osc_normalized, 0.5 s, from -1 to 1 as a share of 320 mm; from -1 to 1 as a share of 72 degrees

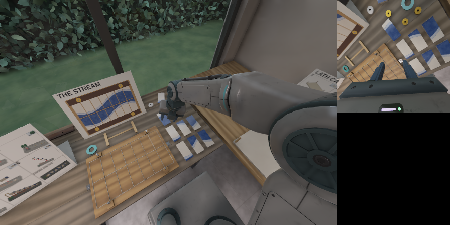R 124 504 200, -11 18 -98, 83 -53 -18, 51. Base. Head 60 54. Camera -40 213 717, 29 51 -81, 87 -50 0

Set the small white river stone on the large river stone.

[0.024, 0.388, -0.148, 0.131, -0.058, 0.404, 0.07, 0.000, 0.000, 0.000, 0.000, 0.000]
